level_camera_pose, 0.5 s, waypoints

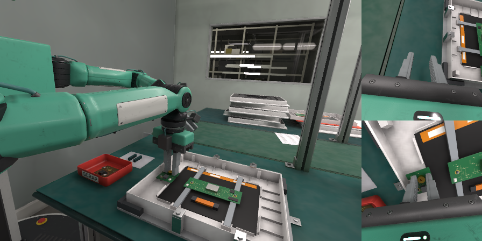R -15 273 482, 0 100 0, 82 1 -57, 17. L 56 207 688, 69 64 -32, -42 0 -91, 32. Base. Camera 308, 1 25 97, 100 -5 0
R496568370500600500582501443017 L514552422569564468458500409032 B500500500

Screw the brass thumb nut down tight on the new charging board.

R495568369500600500582500443017
